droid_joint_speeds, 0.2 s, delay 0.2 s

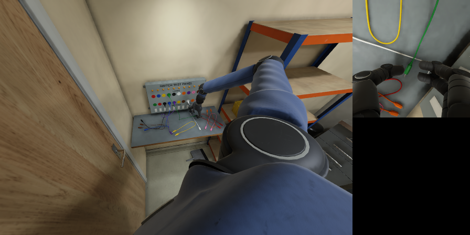R joints 80 79 -119 85 -41 -4 101, 602 -809 35, 18 -7 -98, 98 -8 19, 30, tips 0 -27 159, 15 25 160, -15 26 160. Torso joints 917. Base. Head -44 46. Camera 112 -68 913, 49 -48 -73, -70 -72 0

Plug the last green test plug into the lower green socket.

[-0.19, -0.10, -0.01, -0.12, 0.18, 0.03, 0.06, 0.81, 0.000, 0.000, 0.000, 0.000, 0.000, 0.000, 0.000, 0.000, 0.000, 0.000, 0.000, 0.000, 0.00, 0.00, 0.00]
